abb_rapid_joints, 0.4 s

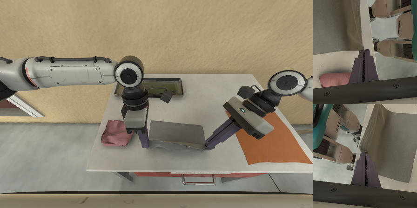R joints 97 71 -111 120 121 -67 -52, 296 -189 912, -29 52 -80, 95 7 -30, 2. L joints 85 26 -91 112 103 -85 -6, 297 39 909, -31 -8 -95, -95 2 31, 2. Torso joints 365. Base. Head 0 52. Camera 145 0 1327, 62 0 -79, 0 -100 0
T_ROB_R: MoveAbsJ [96.6,71.3,-111.4,120.2,121.5,-67.0,-51.9], vmax, fine, tool0;
T_ROB_R: g_MoveTo 1.9;
T_ROB_L: MoveAbsJ [85.1,25.9,-91.4,111.9,102.9,-84.9,-5.5], vmax, fine, tool0;
T_ROB_L: g_MoveTo 2.0;
Set_torso [365.1];
Set_base [0.0,0.0,0.0];
Set_head [0.1,51.9];

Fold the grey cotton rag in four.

T_ROB_R: MoveAbsJ [93.9,63.6,-110.8,109.1,126.0,-71.2,-55.2], vmax, fine, tool0;
T_ROB_R: g_MoveTo 0.0;
T_ROB_L: MoveAbsJ [83.4,23.2,-90.8,100.3,105.3,-87.7,-15.1], vmax, fine, tool0;
T_ROB_L: g_MoveTo 0.7;
Set_head [0.1,52.1];
